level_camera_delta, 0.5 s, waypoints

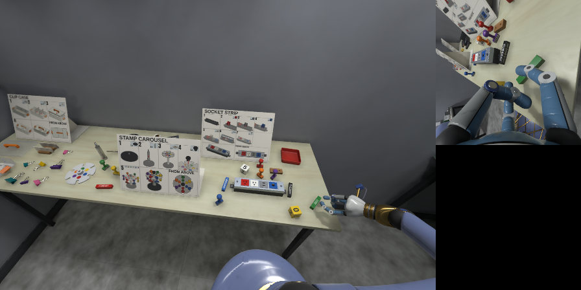R 492 740 424, -61 50 61, 35 86 -36, 33, tips 0 29 102, 20 12 147, -19 12 146. Base. Camera 822, 0 68 73, 100 0 0

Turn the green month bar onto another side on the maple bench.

R500512506500504500500t500500500i500500500m499501501 B500500500
